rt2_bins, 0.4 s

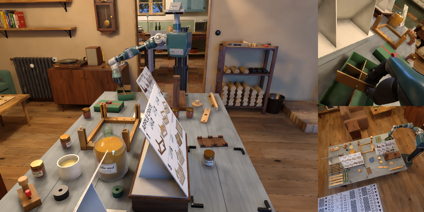R 546 -326 96, -1 16 -99, 80 59 9, 0, tips 16 39 124, 24 52 125, 6 53 125, -10 43 56, -22 42 51. Base. Camera 1999 676 656, -84 -37 -40, -40 92 -1

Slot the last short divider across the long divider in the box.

0 130 126 121 139 137 128 255 128 128 128 128 128 128 128 128 128 128 128 128 128 128 128 128 128 128
